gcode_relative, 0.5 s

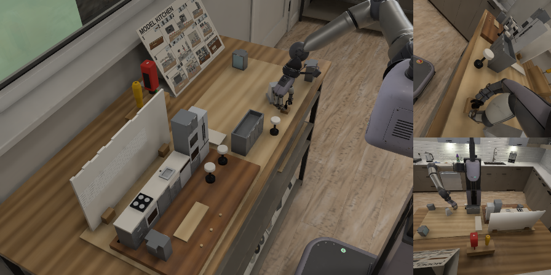R 426 -226 42, -16 -12 -98, 43 88 -18, 22, tips 13 22 105, 20 57 106, 5 58 105, -8 34 56. Base. Camera 103 910 993, 37 -62 -69, -88 -48 -4

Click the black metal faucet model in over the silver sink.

G91 G1 X0.0 Y0.0 Z0.0 A0.0 B0.0 C0.0 S2.6
M100 (thumb) 0.2 6.2 0.1
M100 (index) 0.1 -9.7 0.3
M100 (middle) 0.0 -6.9 0.1
